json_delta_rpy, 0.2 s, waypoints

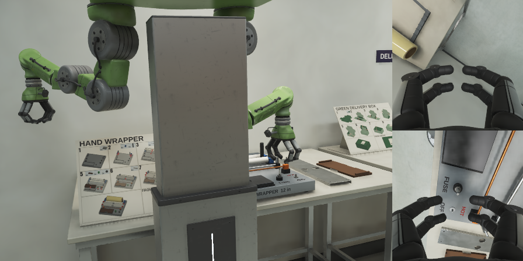R 156 -427 124, 0 0 -100, 97 25 0, 46, tips 19 -34 133, 18 28 131, -18 27 131, -18 -30 131. L 497 492 311, 0 0 -100, -57 82 0, 14, tips 18 15 131, 18 -15 131, -18 -15 130, -18 15 131. Base. Camera -947 273 462, 94 -29 -15, -30 -95 -4

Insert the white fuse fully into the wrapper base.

{"right": {"position": {"x": 0.0, "y": 0.1, "z": 0.0}, "grip": 0.30, "thumb": {"thumb_x": 0.0, "thumb_y": 4.0, "thumb_z": -2.0}, "index": {"index_x": 0.0, "index_y": -5.0, "index_z": 0.0}, "middle": {"middle_x": 0.0, "middle_y": -5.0, "middle_z": 0.0}, "ring": {"ring_x": 0.0, "ring_y": 5.0, "ring_z": 0.0}}, "left": {"position": {"x": 0.0, "y": 0.1, "z": -0.1}, "thumb": {"thumb_x": 0.0, "thumb_y": 0.3, "thumb_z": 0.0}, "index": {"index_x": 0.0, "index_y": 0.2, "index_z": -0.1}, "middle": {"middle_x": 0.0, "middle_y": -0.1, "middle_z": -0.1}, "ring": {"ring_x": 0.0, "ring_y": 0.2, "ring_z": -0.1}}}
